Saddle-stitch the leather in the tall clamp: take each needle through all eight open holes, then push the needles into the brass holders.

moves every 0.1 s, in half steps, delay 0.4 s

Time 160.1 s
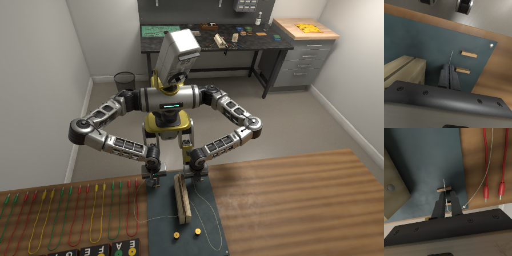C546 R474739382500600499402500482014e407656388 L522741385499600500598501518001e584671419

hold
hold
hold
hold
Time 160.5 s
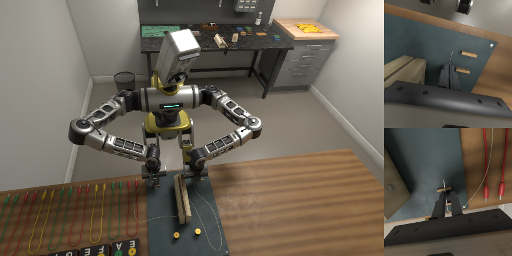C546 R474739382500600499402500482014e407656388 L522741385499600500598501518001e584671419

hold
hold
hold
hold
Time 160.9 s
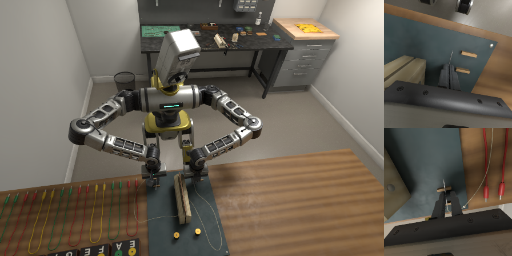C546 R474739382500600499402500482014e407656388 L522741385499600500598501518001e584671419

hold
hold
hold
L500490500
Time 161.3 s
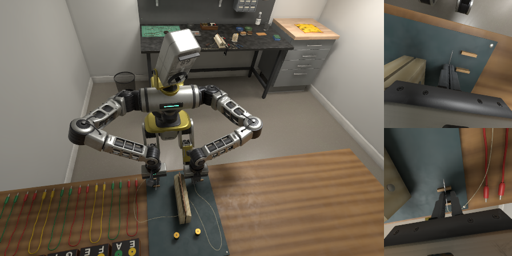C546 R474739382500600499402500482014e407656388 L522741385499600500598501518001e584671419

R501498499 L500474500
R500486500 L500454497499494501500
R500472500 L502442493500484500500
R501456499501502499500 L505448485501462499500e494466500
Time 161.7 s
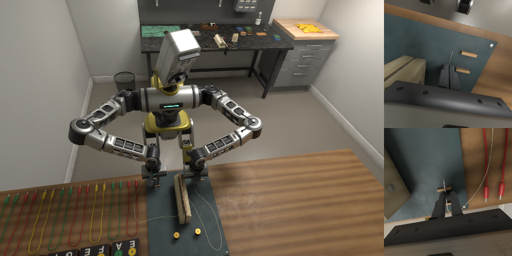C546 R474739382500600499402500482014e407656388 L522741385499600500598501518001e584671419

R503444497502508496500 L508462473503442500500
R507450490503520489500e483480514 L508470468501430501500
R513466485506534480500e474492513 L508472465500424500500
R519478479511546473500 L510474464501422499500
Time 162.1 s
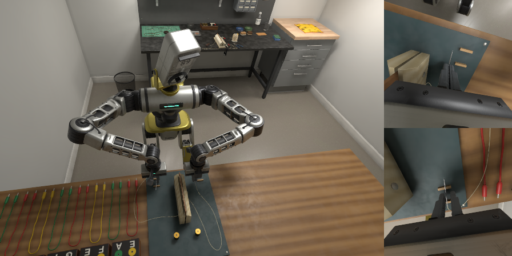C546 R474736382500600499402500482014e407655389 L522732385499600500597501523001e585667420

R521482475515554469500 L510476464501422499500
R522484474521556467500 L508476465500422500500
R523484475524556467500 L511476465499422499500
R523482472526554470500 L510476466499424499500
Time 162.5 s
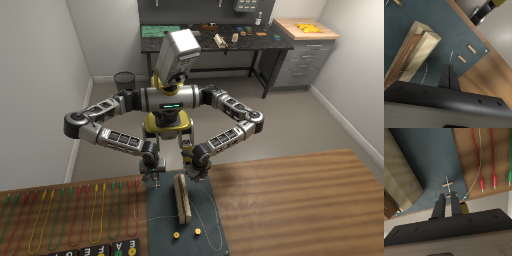C546 R476726380509600501400509497014e402651392 L524724378498600500574501568001e583662419

R522482474532552470500 L505478468500430500500
R522482474535552470500 L488484473500450500500
R522480474538550470500 L471490481500472500500
R522480474542546472500 L466496488500486500500
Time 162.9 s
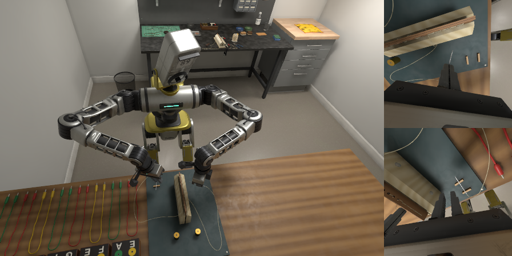C546 R480722374535594506413529540014e395656394 L526719370499600500523500597001e580659418

R522480474543544473500 L472500493
R522480474545540475500 L483502497
R522482477542534477500
R533492480530524483500
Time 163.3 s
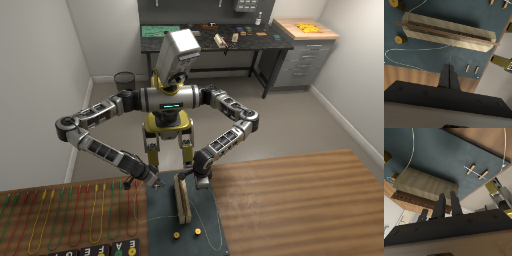C546 R485717369558581511444530577014e390662396 L523715364499600500484500599001e575657415

R546502487520514489500
R548510493511506495500
R544512494
R534510495
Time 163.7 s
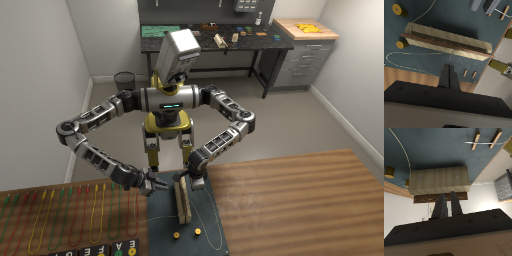C546 R490713363576563514475508597014e389668396 L519715363499600500481500598001e572657413

R526508498
R516504499
hold
hold
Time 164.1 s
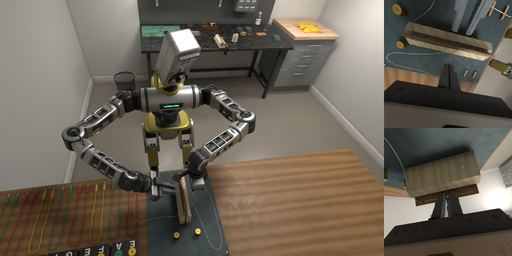C546 R500715361580557516482499598014e396671391 L519715363499600500482500598001e572658413

hold
hold
hold
hold
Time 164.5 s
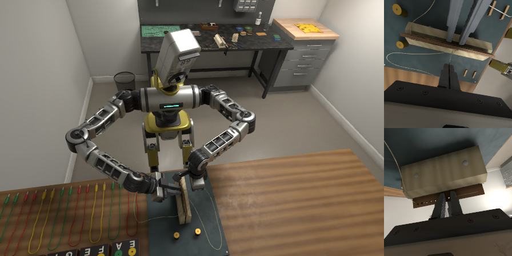C546 R504716360580557515482499598014e400671390 L519715363499600500482500598001e572658413

hold
hold
hold
hold
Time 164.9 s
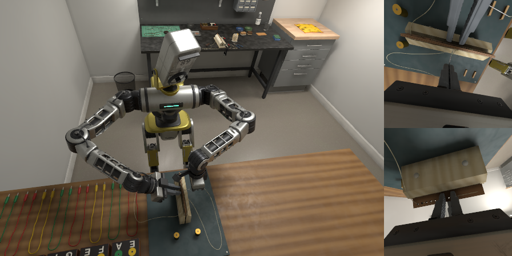C546 R504716360580557515482499598014e399671390 L519715363499600500482500598001e572658413

hold
hold
hold
hold
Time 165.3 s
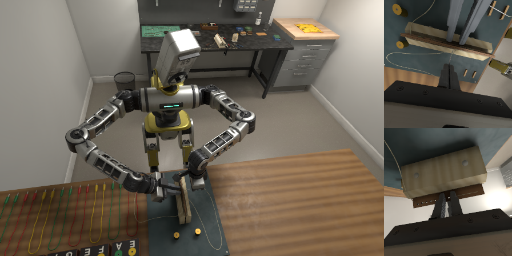C546 R504716360580557515482499598014e399671390 L519715363499600500482500598001e572658413

hold
L497500500
L494500500
L493500498
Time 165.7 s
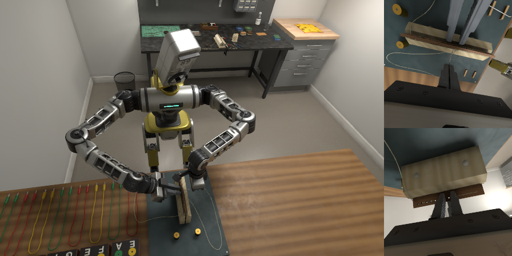C546 R504716360580557515482499598014e399671390 L519715363499600500482500598001e572658413

L490500498
L490500498
L490500498
L490500498
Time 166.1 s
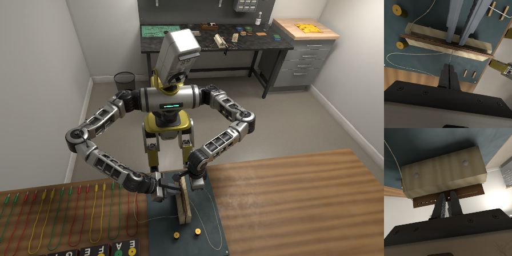C546 R504716360580557515482499598014e399671390 L519715363499600500482500598001e571658413

L490500498e489492497
Re499494501 L490500498
L489498497
L489498497
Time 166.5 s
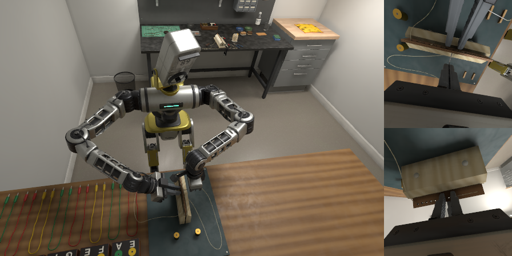C546 R504716360580558515482499598014e399671390 L517715363499600500482500598001e570658412

L490500498
L490500498
L490500498
L490500498
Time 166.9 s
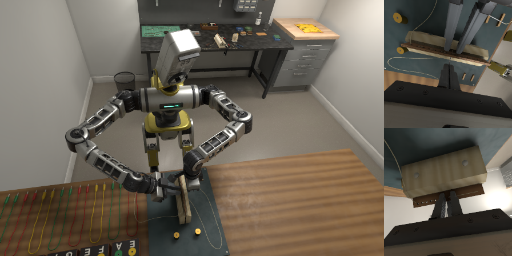C546 R504715360580557515482500598014e400671390 L515715362499600500482500598001e567657412

L490500498
L493500498
L497500500
hold
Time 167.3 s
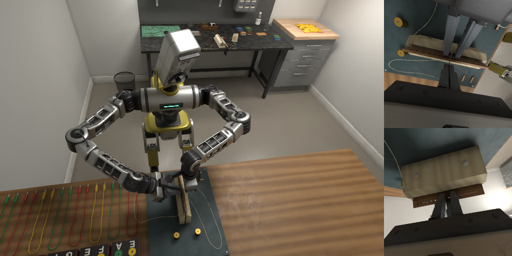C546 R504716360580557515482499598014e400671390 L512715362499600500482500598001e566657411

hold
hold
hold
hold
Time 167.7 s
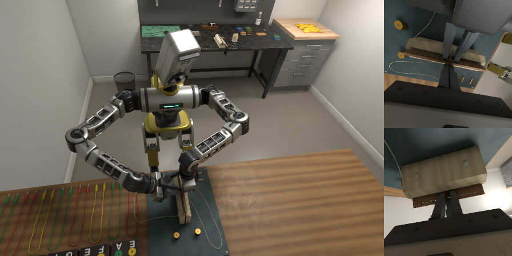C546 R504716360580557515482499598014e400671390 L511715362499600500482500598001e564657410

R500500500500500500486
hold
hold
hold
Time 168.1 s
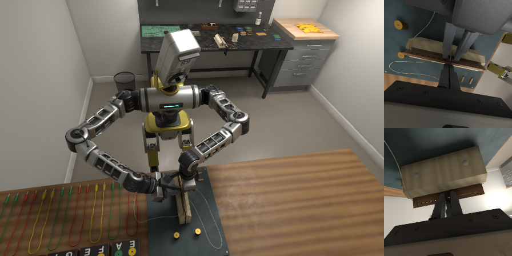C546 R504716360580557515482499598014e400671390 L511715362499600500482500598001e564657410

hold
hold
L500500500500500500510
hold
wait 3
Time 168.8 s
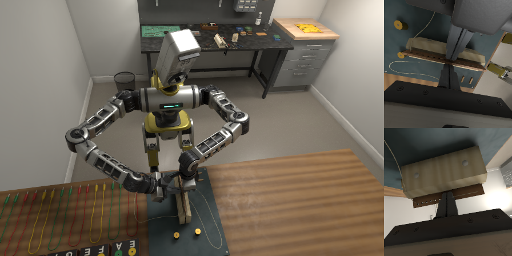C546 R504716360580557515482499598001e400671390 L511715362499600500482500598001e564657410

hold
R499500499 L500500500500500503500
R496500498 L500500500500500506500
R493500498 L500500500498500513500
R492500500 L500502500495500521500
R490500498 L500502500493500531500
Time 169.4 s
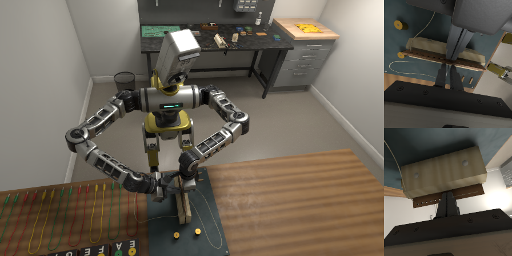C546 R504716360580558515482499598001e400671390 L511715362499600500482500598010e565657411

R490500498 L500502500493500539500
R489500497 L500502500491500546500
R489500497 L497504500491500549500
R490500498 L497502500490500548500
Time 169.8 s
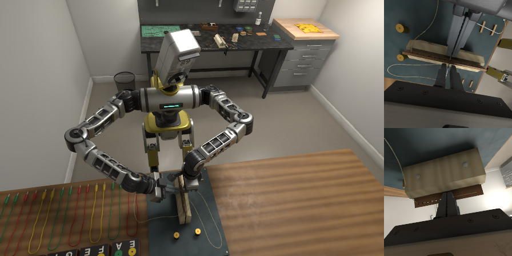C546 R502716360580557515482499598001e399671390 L511715362487599497482500598010e569659412

R489500500 L497502500491500546500
R489500500 L497502500492500544500
R489500497 L497502500493500537500
R489500497 L499500499496500528500
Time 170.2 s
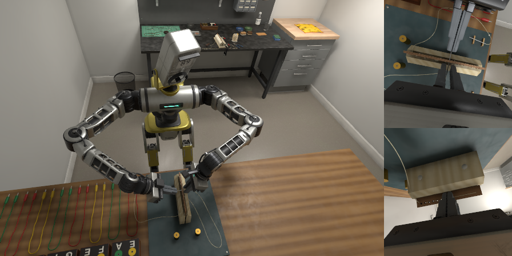C546 R500716359580557515482500598001e397671391 L510716362453588491482500598010e583668418

R492500497 L499500499498500518500
L500500500498500510500
L500500500
hold
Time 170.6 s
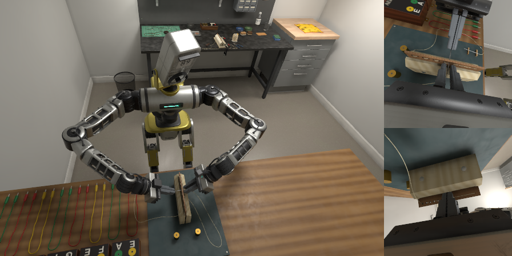C546 R497716359580558515482499598001e395671392 L510716362429570487482500598010e592679426

R499500501
hold
R500500500 L500500500500500500489
hold
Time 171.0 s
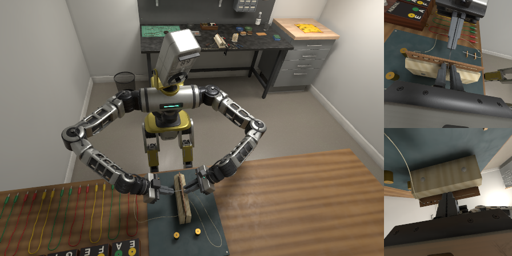C546 R496716359580557515482499598001e395671392 L510716361425564486482500598010e594683428

hold
hold
hold
hold
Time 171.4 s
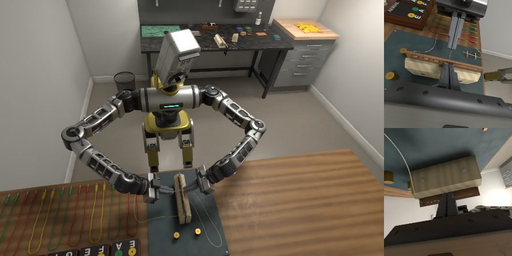C546 R496716359580557515482499598001e395671392 L510716361425564486482500598001e593683427

R500500500500500500510
hold
hold
hold
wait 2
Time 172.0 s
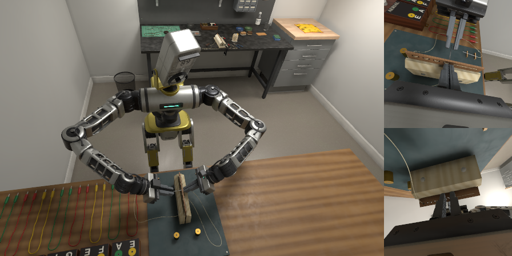C546 R496716359580557515482499598011e395671392 L510716361425564486482500598001e593683428

R500500500499500501500
R501500501498500507500
R504500502497500514500
R507502502495500524500
R508502500495500535500
R510500502493500545500
R513500502490500551500
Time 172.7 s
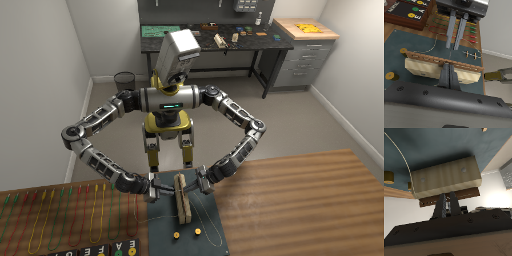C546 R496716359578561515482500598011e395670392 L510716361425564486482500598001e593683427

R513500502488500552500
R511500500488500552500
R511500500488500552500
R513500502490500548500
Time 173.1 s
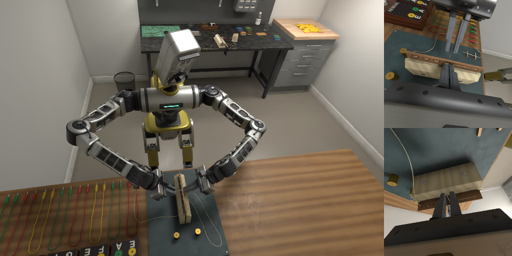C546 R499716359554584511482499598011e408655389 L510716361425564486482500598001e593683427

R511500503492500541500
R508500503493500531500
R504500502495500521500 L500500500
R503500500498500513500
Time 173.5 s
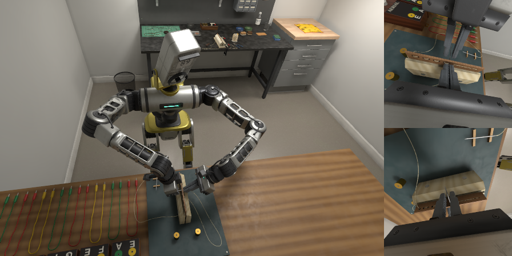C546 R501716359522597504482500598011e424645388 L510716361425564486482500598001e593683427

hold
R501500501
hold
hold
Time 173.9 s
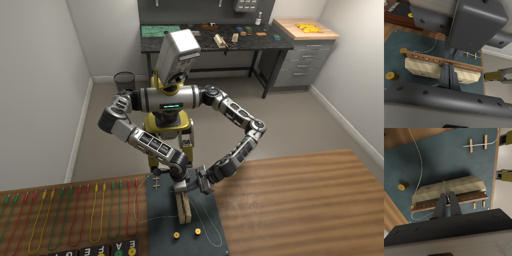C546 R503716360500600500482500598011e440641390 L510716361425564486482500598001e593683427

R500500500500500500489
hold
hold
hold
hold
